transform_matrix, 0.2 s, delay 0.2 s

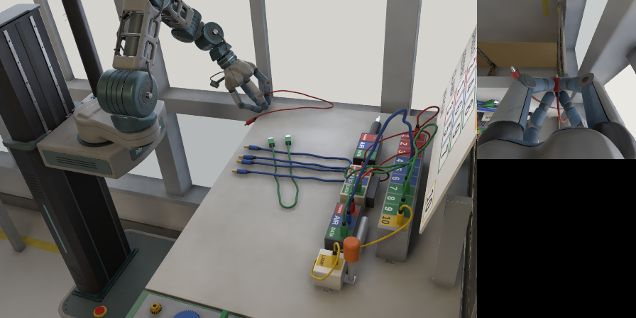R 419 312 871, 57 0 -82, 58 71 40, 15, tips 0 -18 157, 19 0 157, 0 16 156, -18 0 157. Base. Camera 938 -900 1634, -37 72 -59, 92 38 -12
matrix: -0.586 0.579 0.567 0.419 0.703 0.711 0.000 0.312 -0.403 0.399 -0.824 0.871; gripper: 0.015; thumb: 0.000 -0.018 0.157; index: 0.019 0.000 0.157; middle: 0.000 0.016 0.156; ring: -0.018 0.000 0.157
base: 0.000 0.000 0.000

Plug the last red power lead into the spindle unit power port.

matrix: -0.590 0.584 0.557 0.419 0.705 0.710 0.003 0.313 -0.394 0.395 -0.830 0.875; gripper: 0.000; thumb: 0.000 -0.006 0.152; index: 0.002 0.000 0.148; middle: 0.000 0.001 0.148; ring: -0.003 0.000 0.148
